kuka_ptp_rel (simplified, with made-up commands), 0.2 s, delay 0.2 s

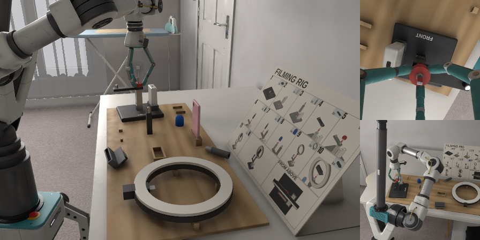R joints 135 3 -100 85 -62 85 72, 498 165 139, 0 1 -100, -100 -10 0, 29, tips 0 -21 198, 18 11 199, -18 11 199. Torso joints 140. Base. Camera 707 -1001 476, -3 92 -39, 100 4 0

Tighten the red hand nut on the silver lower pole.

PTP_REL {A1 1.86, A2 -0.45, A3 -2.81, A4 0.42, A5 2.42, A6 -2.24, A7 16.06}
GRIP(14.4)
SET_middle({middle_x -0.3, middle_y -1.1, middle_z -0.1})
SET_torso({t1 2.1})
